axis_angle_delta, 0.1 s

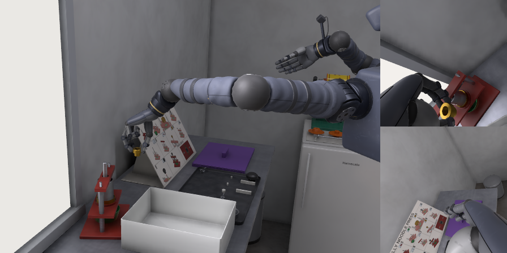R 458 109 503, 38 84 -38, 81 -50 -30, 96, tips 15 -12 123, 21 106 124, 4 106 125, -13 107 122, -28 104 102. L 401 719 257, -15 15 -98, -67 -74 -1, 21, tips 15 -27 124, 24 -62 125, 6 -63 125, -11 -42 56, -22 -42 51. Base. Camera -732 1150 711, 84 -46 -30, -47 -88 4

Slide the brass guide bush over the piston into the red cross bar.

right position: 0.0 0.0 0.0; thumb: 0.0 0.0 0.0
left position: 1.4 5.0 -0.2; rotation: 0.13 0.01 0.99 3.5; gripper: 0.6; thumb: 0.2 -2.9 -1.0; index: -0.2 1.3 -0.4; middle: -0.1 1.4 -0.6; ring: 0.0 0.0 0.0; little: 0.0 0.0 0.0
base: 0.0 0.0 0.0
